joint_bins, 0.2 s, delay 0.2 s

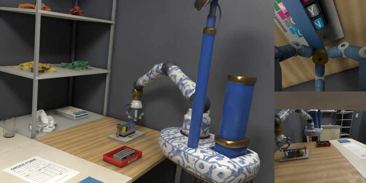R joints 10 60 11 67 -11 54 34, 646 -46 91, -1 1 -100, 84 -54 -1, 26, tips 0 -22 132, 18 11 131, -18 10 132. Torso joints 525. Base. Camera -920 1199 687, 77 -61 -19, -60 -79 10

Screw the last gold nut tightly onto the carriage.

136 131 145 127 110 133 50 44 128 128 128 127 127 127 128 128 128 128 128 128 128
